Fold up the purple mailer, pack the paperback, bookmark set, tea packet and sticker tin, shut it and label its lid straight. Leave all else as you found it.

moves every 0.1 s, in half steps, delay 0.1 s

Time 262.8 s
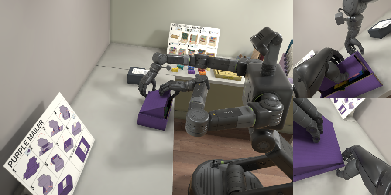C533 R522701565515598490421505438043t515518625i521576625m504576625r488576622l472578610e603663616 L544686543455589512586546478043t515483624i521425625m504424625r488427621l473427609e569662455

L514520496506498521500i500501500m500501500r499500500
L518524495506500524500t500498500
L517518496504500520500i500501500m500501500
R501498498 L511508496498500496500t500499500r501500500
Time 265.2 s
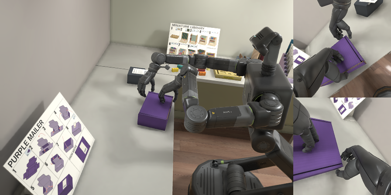C533 R520699567515598490422506438039t515520625i521574625m504574625r488574622l472576610e602661616 L549692542513599497596487476043t515482624i521424626m504424625r488424622l473422609e568660461

R511426542499500502500t500505500i500495500m500495500r500495500l500496500 L483458471502520501500
R516434543499506507500t500505500i500495500m500495500r500496500l500497500 L473470458505530504500
R517456547500514516500t500502500i500499500m500499500e538490557 L468480451505536504500
R520476553499522523500t500507498i500497499m500498499 L465484448503536505500
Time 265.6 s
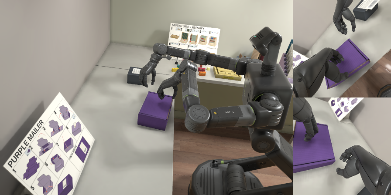C533 R521687576511599489420502440027t515526625i520568625m504568625r488568622l473570610e607657624 L545684536511599497591489461042t515482624i521425626m504424625r488424622l473422609e569658451

R524486558499524526500t500502499i500499500m500499500 L464484447503536505500e516498437
R525492559498526527500t500505499i500497500m500498500 L465484448503538505500
R526494558498526527500t501507499i500496500m500498500 L465484448505538504500
R525494556498526527500i500496499 L464486447506538505500
